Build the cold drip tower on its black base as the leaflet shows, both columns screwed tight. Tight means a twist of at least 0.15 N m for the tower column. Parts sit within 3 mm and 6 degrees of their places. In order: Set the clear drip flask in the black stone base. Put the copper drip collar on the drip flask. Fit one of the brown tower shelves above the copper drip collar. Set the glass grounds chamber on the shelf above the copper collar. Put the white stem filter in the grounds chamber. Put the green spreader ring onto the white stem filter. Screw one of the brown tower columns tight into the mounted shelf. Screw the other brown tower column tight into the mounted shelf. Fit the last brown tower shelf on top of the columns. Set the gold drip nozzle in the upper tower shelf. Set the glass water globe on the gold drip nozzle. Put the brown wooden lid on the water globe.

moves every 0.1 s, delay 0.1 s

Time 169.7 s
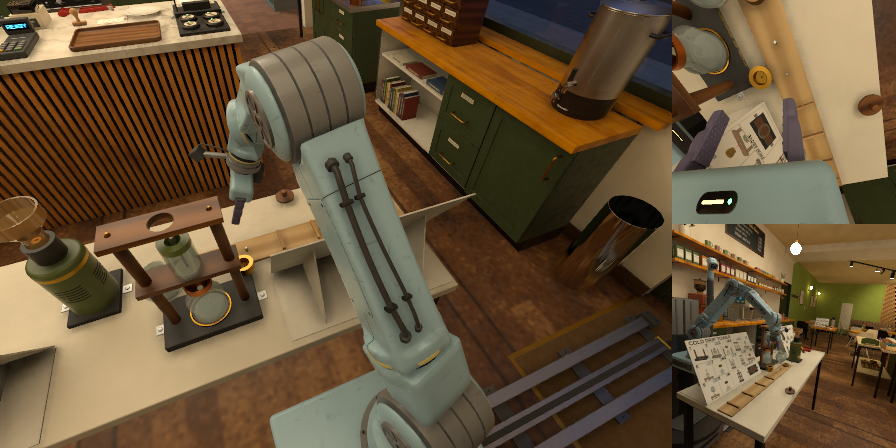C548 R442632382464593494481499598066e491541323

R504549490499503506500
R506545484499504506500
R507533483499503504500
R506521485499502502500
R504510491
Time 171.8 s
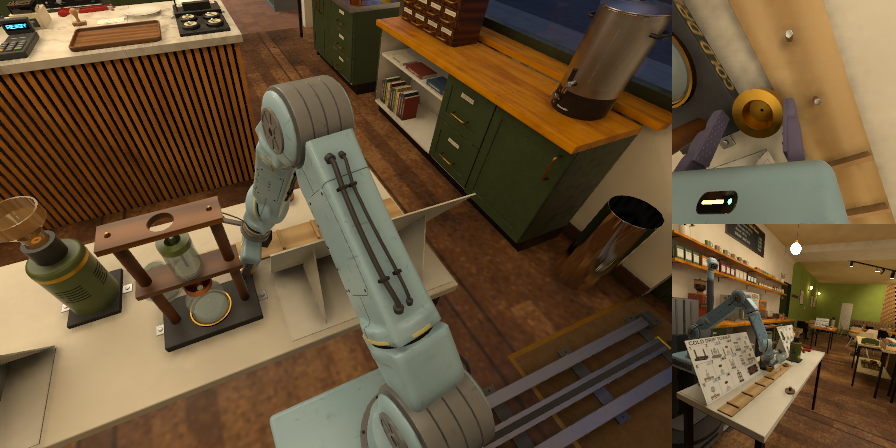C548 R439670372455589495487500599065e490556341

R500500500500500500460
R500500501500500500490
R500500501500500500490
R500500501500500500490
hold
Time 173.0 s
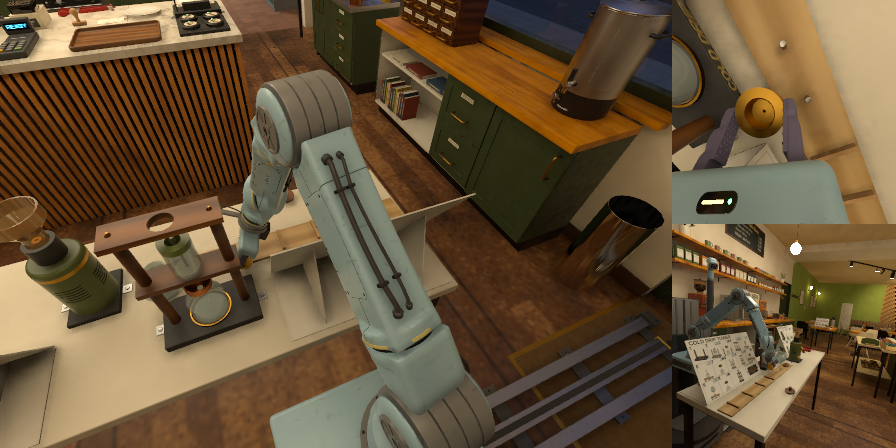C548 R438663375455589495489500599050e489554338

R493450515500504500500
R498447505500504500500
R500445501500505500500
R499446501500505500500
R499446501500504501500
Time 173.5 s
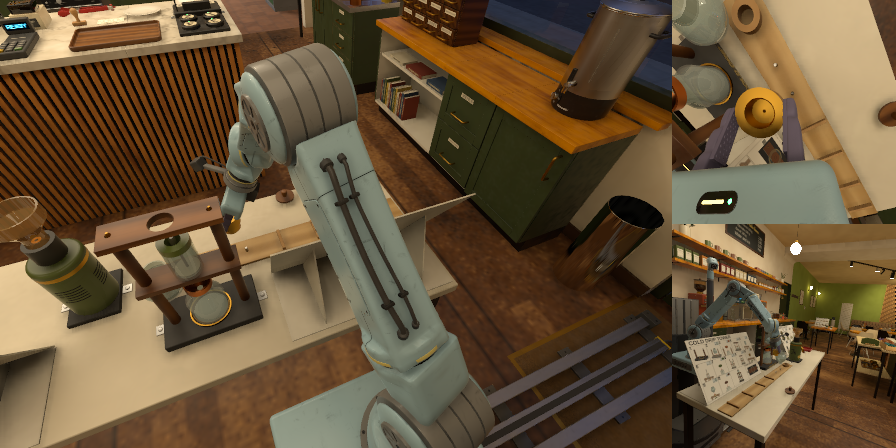C548 R436635381455589499497500600050e490543324

R500446501500504500500
R500446501500504500500
R499446499500504500500
R499447496500505500500
R497448490500505500500
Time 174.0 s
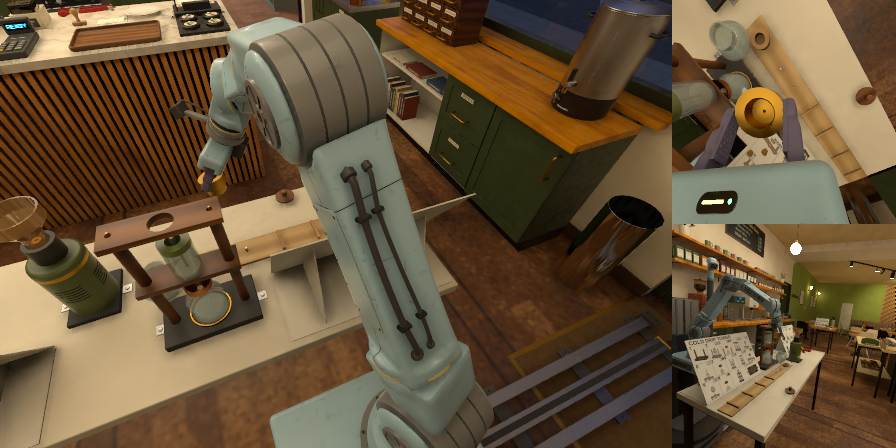C548 R436605381455589503506500600050e495534312

R494455477500506500500
R492465465500506500500
R490478454500505500500
R489489450500505500500
R488496448499505500500
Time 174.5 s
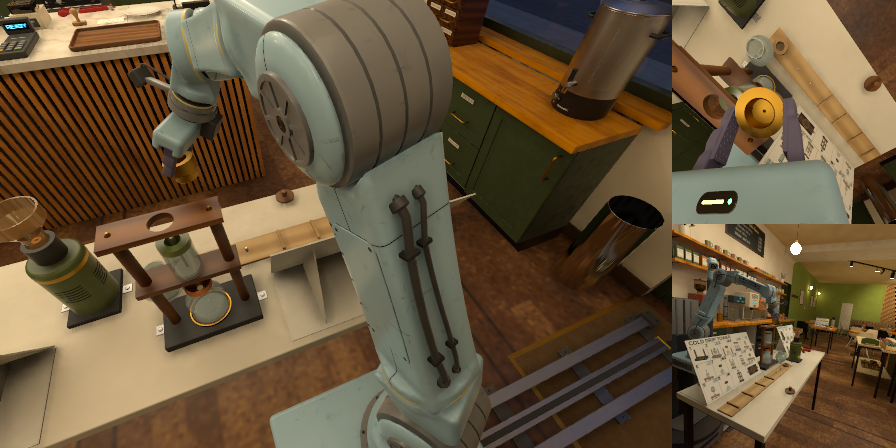C548 R432586363455589508516499599050e501526297

R490499452499504500500
R493506465
R496511479500501500500
R498510492
hold
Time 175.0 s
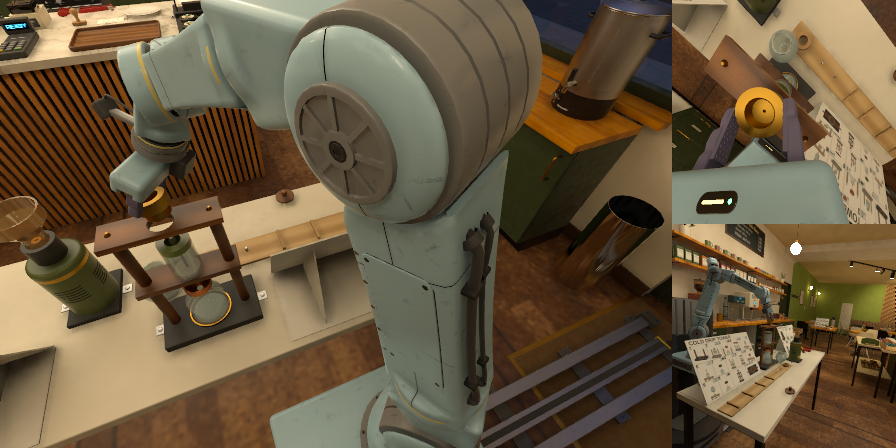C548 R427589344455589510522500598050e508522286

hold
hold
R500498499500500504500
R500496499501500508500
R502494499502501510500
R502494499502501511500
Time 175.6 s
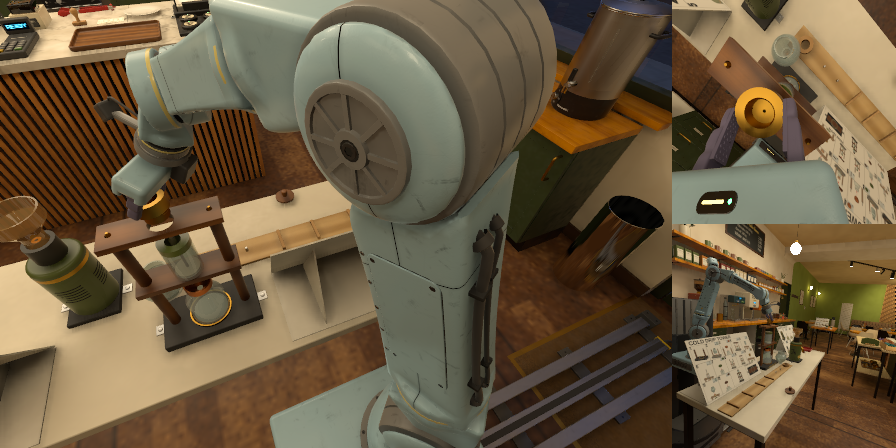C548 R427588344450586511522500598050e510521285

R501499500502500509500
R500504500501499506500
hold
R501501500
hold
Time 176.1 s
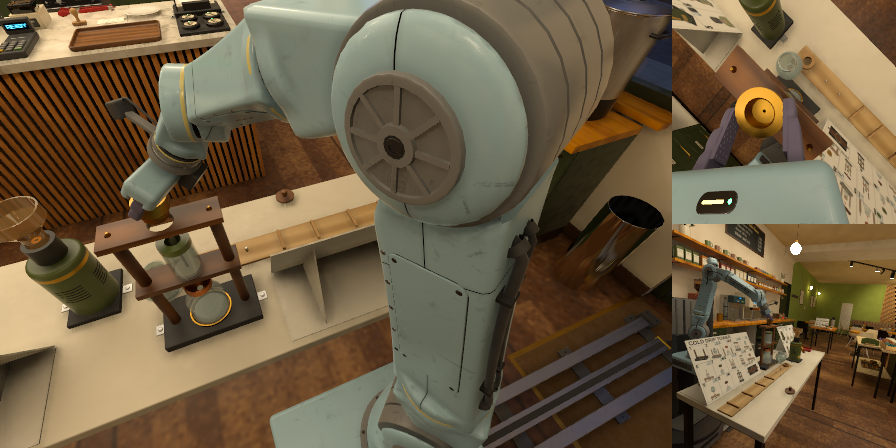C548 R428588344439578513521501598050e514520284

R500500500
hold
R500502500
R500504500
R500506500
R501506500
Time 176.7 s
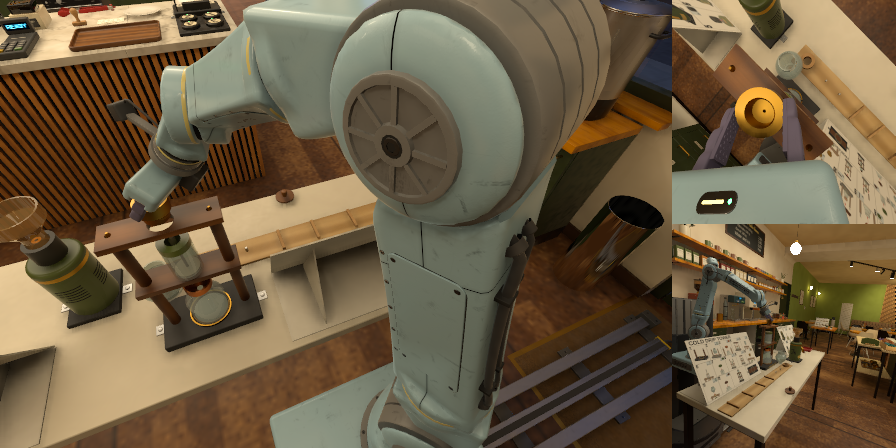C548 R428589344439578513521501598050e513520284

R501505500
R500505500
R500505500
R500505500
R501505500
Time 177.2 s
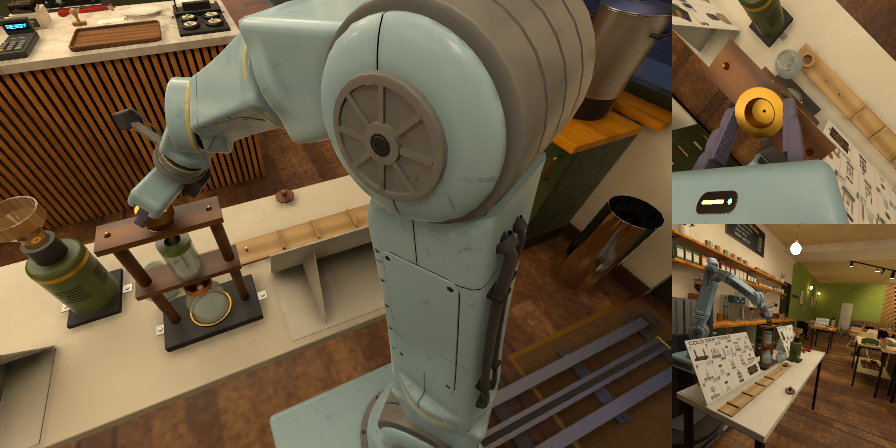C548 R428593344439578513521501598050e512521285

R500506500
R500505500
R500505500
R501505500
R501505500
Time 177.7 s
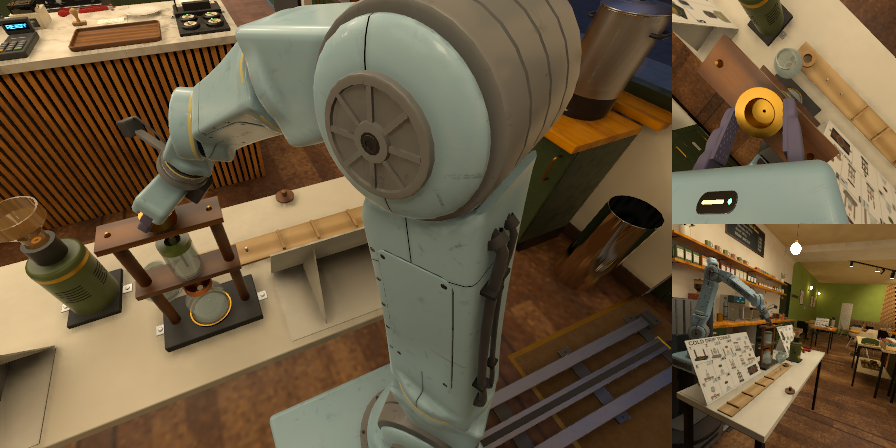C548 R428595344439578513521501598050e511521285

R500500500
hold
hold
hold
hold
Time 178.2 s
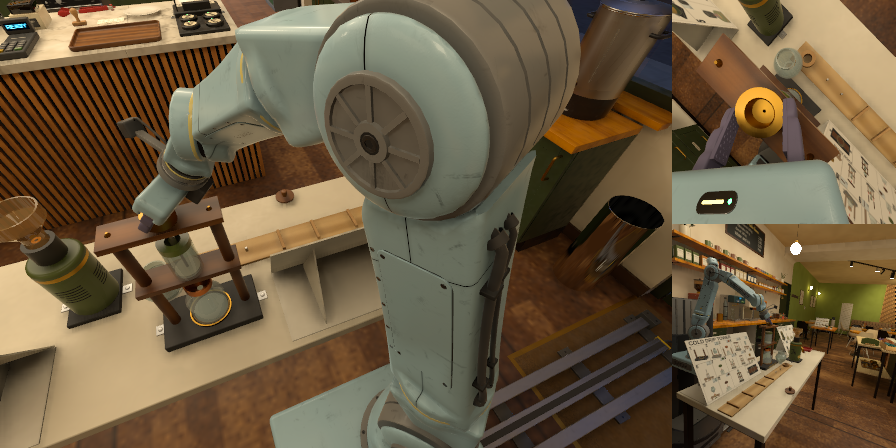C548 R428595344439578513521501598050e511521285

hold
R500500500500500500512
hold
hold
hold
hold
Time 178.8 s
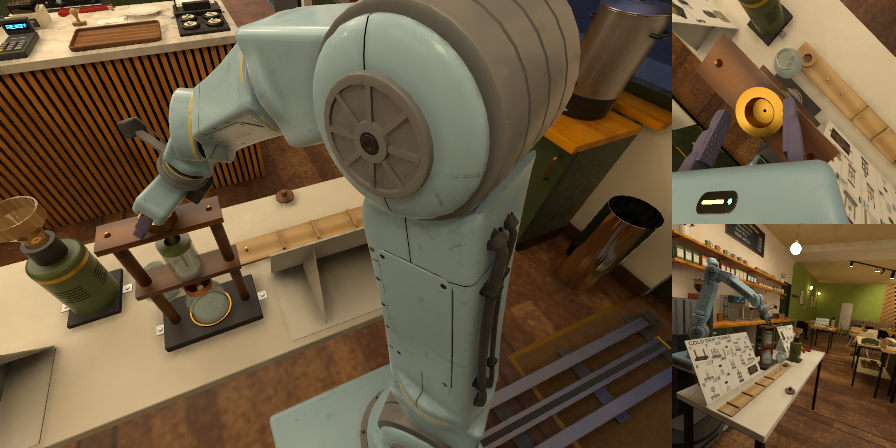C548 R428596344439578513521501598062e511521285

hold
R505490501
R510480502
R512476501
R509479500
R505486499
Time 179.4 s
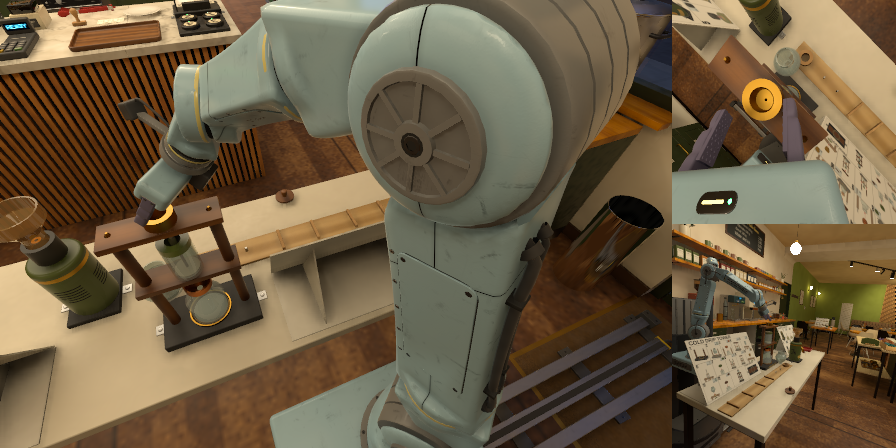C548 R432588344439578513521501598062e516520283

hold
hold
hold
hold
R500498500
R500493500e500493500
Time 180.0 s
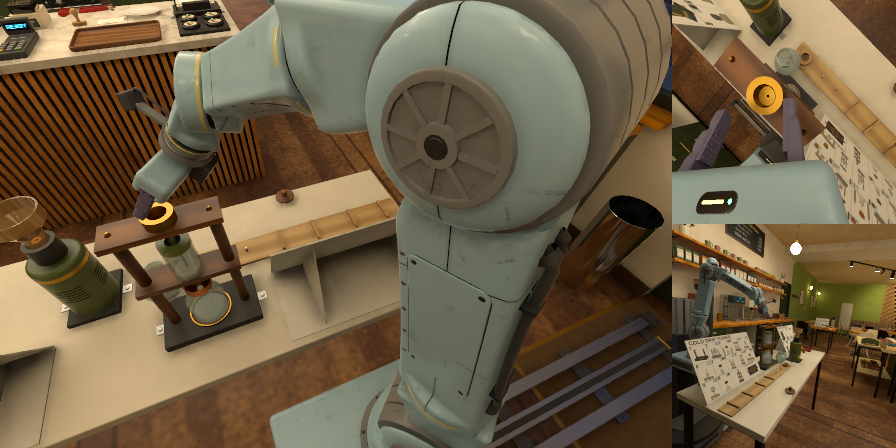C548 R433585344439578513521501598062e518520282

R500486500e500485500
R500480501e500480500
R500476500e501479499
R500475500e501479499
R500476500e501479499
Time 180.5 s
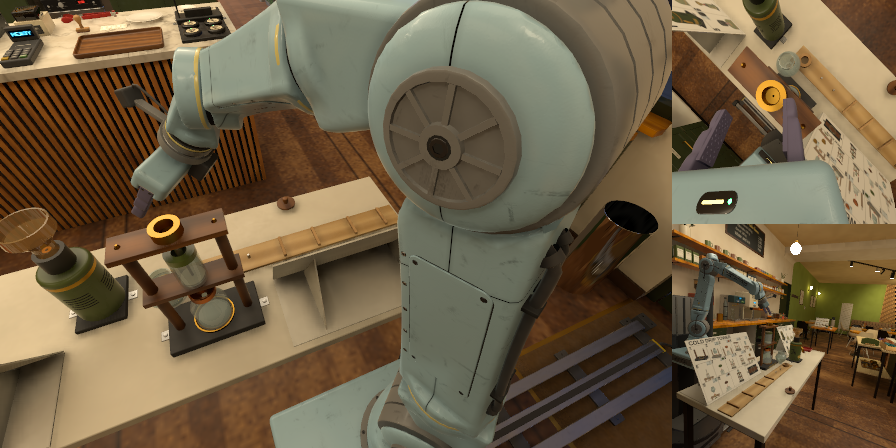C548 R432584344439578513521501598062e518521282

R500479500e501480500
R500481500e501480500
R501481500e500480500
R500481500e500480500
R499480500e500480500
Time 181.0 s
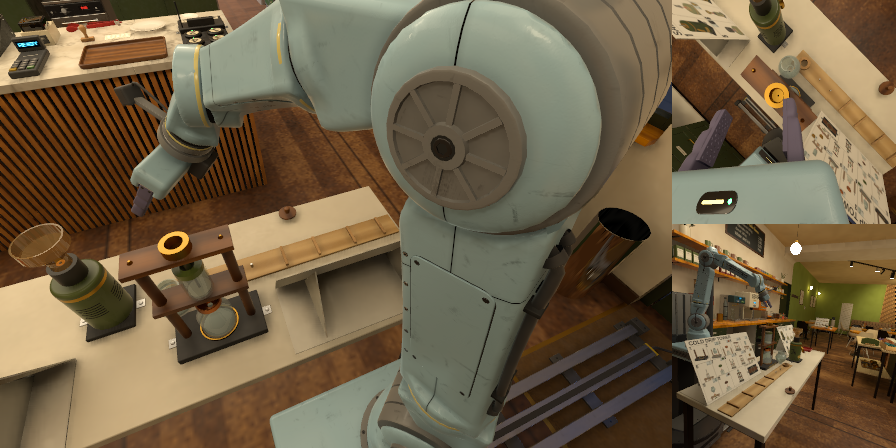C548 R433583344439578513521501598062e518521282

R500481501e499480500
R500482500e499479500
R500486499e499479501
R500492500e499487501
hold
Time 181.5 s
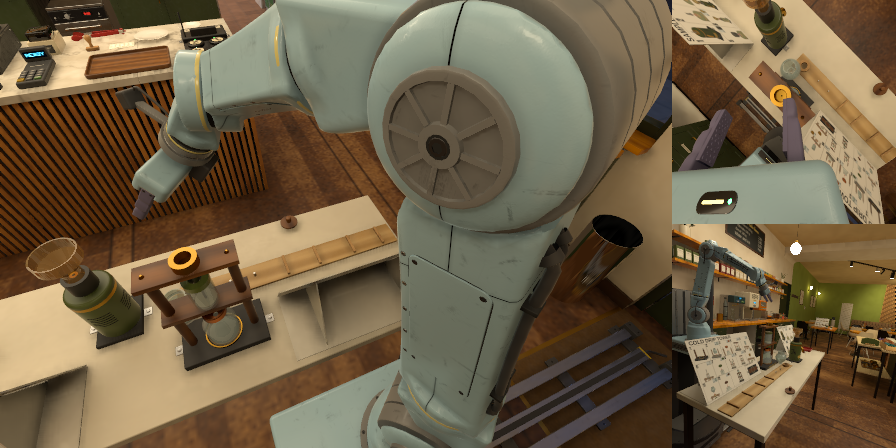C548 R433585344439578513521500598062e518520282

hold
hold
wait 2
R500500500 B500504500
B500516500
B500531500
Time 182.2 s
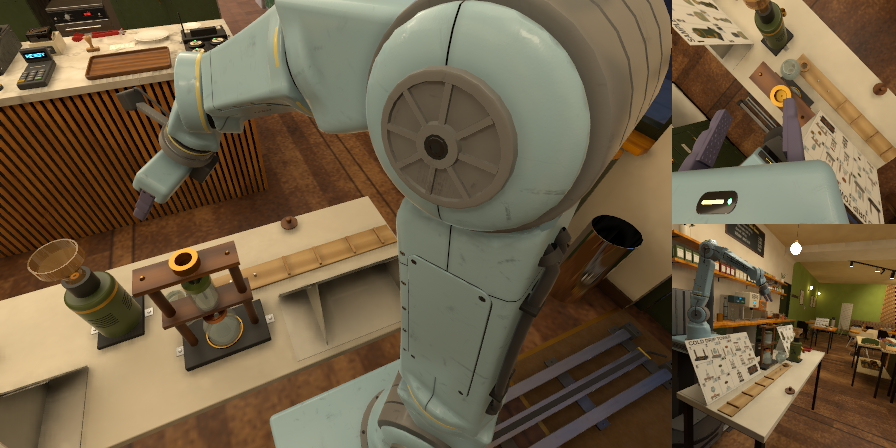C548 R432585344439578513521501598062e517520282

B500544500
B500551500
B500554499
B500550499
B500542500
